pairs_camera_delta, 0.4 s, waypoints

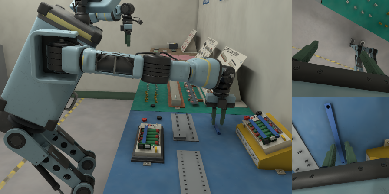R 304 105 1043, -1 95 32, 100 4 -7, 24. L -116 -343 1577, -2 95 32, 16 32 -93, 110. Base. Camera 1257, 2 -95 -32

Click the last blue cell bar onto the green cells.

R: position x=-4 y=+11 z=+8 rotation rx=+0.0 ry=+0.5 rz=+0.2 | L: position x=+0 y=+0 z=+0 | base forward=+0 left=+0 turn_left=+0.0
